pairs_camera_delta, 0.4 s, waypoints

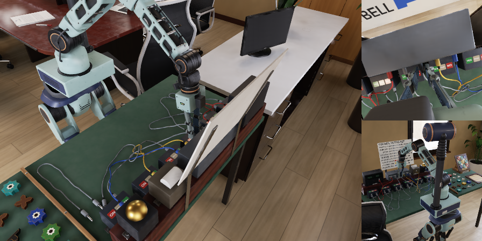R 51 43 972, 10 81 58, -62 51 -59, 22. Base. Camera 833, 3 -74 -67

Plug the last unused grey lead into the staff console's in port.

position x=-25 y=-15 z=-30 | base forward=+0 left=+0 turn_left=+0.0
